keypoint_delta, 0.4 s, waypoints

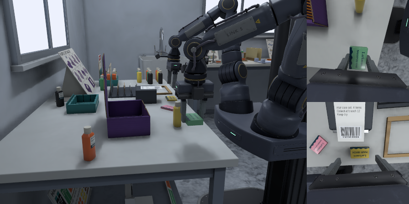R 98 262 1318, -7 100 -1, -15 0 99, 108. L 126 262 748, -1 100 7, 99 0 15, 49. Base. Camera 353, 0 27 96, 100 0 0

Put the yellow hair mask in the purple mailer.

R506529510500501502500500502 L394485550461499530516499459 B500500500
